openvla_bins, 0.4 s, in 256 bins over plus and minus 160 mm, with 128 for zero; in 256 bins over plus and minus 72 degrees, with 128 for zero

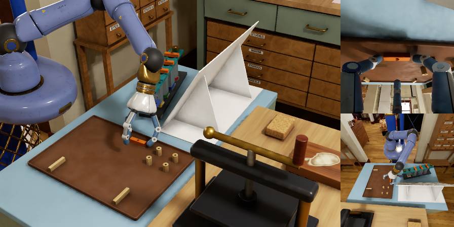R -110 79 1360, -22 97 14, 52 23 -82, 77, tips 0 -47 147, 40 23 146, -40 23 147. Base. Camera 1660, -3 -83 -56

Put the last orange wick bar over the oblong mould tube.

128 130 130 128 128 128 115 128 135 128 122 125 128 133 125 128 128 128 128
